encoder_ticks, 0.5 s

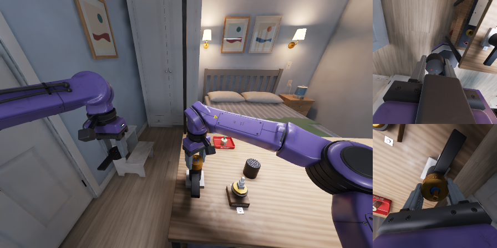R joints 118 15 79 80 80 111 169, 506 -10 116, 0 0 -100, -61 79 0, 56. L joints 165 42 36 101 -6 -111 70, 444 259 211, 0 0 -100, 0 -100 0, 41. Torso joints 560. Base. Camera 141 6 502, 87 5 -50, 6 -100 0
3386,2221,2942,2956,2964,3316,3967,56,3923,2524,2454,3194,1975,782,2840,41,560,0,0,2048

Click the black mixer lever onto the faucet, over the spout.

3385,2223,2943,2958,2962,3317,4006,74,3922,2525,2456,3194,1975,781,2842,31,560,0,0,2048
